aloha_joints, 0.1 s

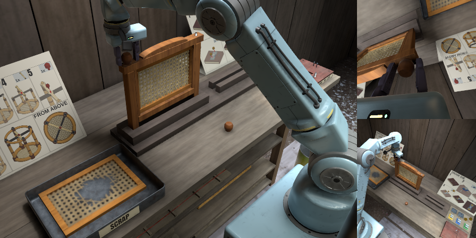R joints -26 39 -20 66 -14 93 -13, 638 166 306, 0 1 -100, 13 99 1, 43. Torso joints 524. Base. Camera -98 618 779, 58 -52 -63, -67 -74 0
[-0.459, 0.675, -0.353, 1.146, -0.250, 1.624, -0.230, 0.60, 0.524, 0.000, 0.000, 0.000]

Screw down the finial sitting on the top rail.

[-0.401, 0.634, -0.223, 1.200, -0.320, 1.578, -0.647, 0.60, 0.524, 0.000, 0.000, 0.000]
